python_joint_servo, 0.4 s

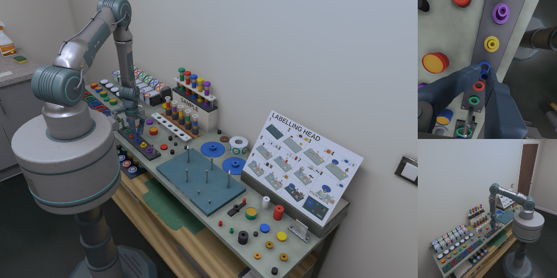R joints -26 63 120 0 -3 -60, 392 179 919, 0 0 -100, -100 5 0, 14. Torso joints 470. Base. Camera -286 -1028 1902, 57 56 -60, 71 -70 2
arm.servo_j([-0.460, 1.101, 2.089, -0.008, -0.049, -1.052])
arm.gripper.move(0.014)
torso.move(0.470)
base.move(0.000, 0.000, 0.000)

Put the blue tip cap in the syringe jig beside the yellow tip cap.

arm.servo_j([-0.456, 1.102, 2.091, -0.018, -0.052, -1.047])
arm.gripper.move(0.013)
